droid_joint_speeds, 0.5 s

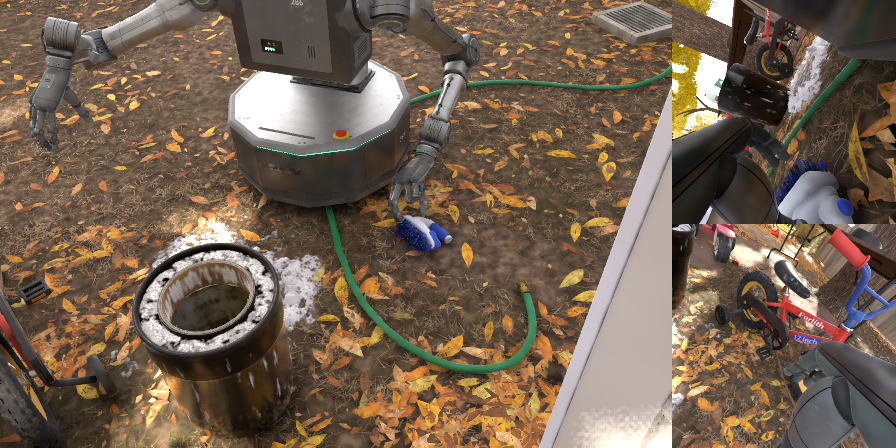R joints 24 63 123 57 -94 35, 567 -452 397, 0 0 -100, 100 0 0, 114, tips 18 -13 147, 25 124 148, 5 125 149, -15 125 145, -33 123 122. L joints -51 23 129 34 -17 -50, 247 397 84, 49 31 -82, -81 52 -28, 76, tips 18 -9 148, 28 -103 149, 7 -103 149, -12 -48 79, -25 -47 71. Torso joints 78. Camera 1436 763 1205, -65 -34 -68, -40 91 -7

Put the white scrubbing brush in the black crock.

[0.00, 0.00, 0.00, 0.00, 0.00, 0.00, 0.00, 0.000, 0.000, 0.000, 0.000, 0.000, 0.000, 0.000, 0.000, 0.000, 0.000, 0.000, 0.000, 0.000, 0.000, 0.000, 0.06, -0.04, -0.11, 0.15, 0.02, -0.19, 0.58, 0.000, -0.008, 0.000, 0.001, 0.022, 0.000, 0.000, 0.021, 0.000, 0.000, 0.000, 0.000, 0.000, 0.000, 0.000, 0.000]
